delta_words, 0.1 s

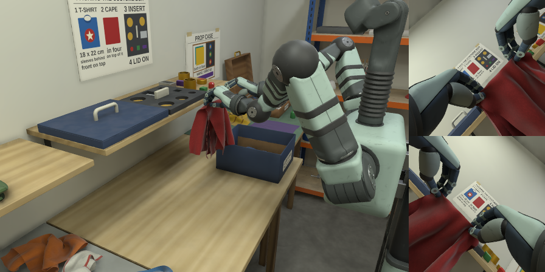R 77 308 1110, -80 57 17, -56 -82 13, 0, tips 14 37 103, 18 48 105, 4 46 104, -11 42 102. L 22 306 1013, -58 57 58, 41 82 -40, 0, tips 13 -35 103, 17 -48 105, 4 -47 105, -10 -43 103. Base. Camera 693, 0 39 92, 100 0 0

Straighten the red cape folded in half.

R right 1 away 1 open 1t501511495i499490496m500498499r500500500 L right 0t502488495i500510496m499503498r500500500 B500500500
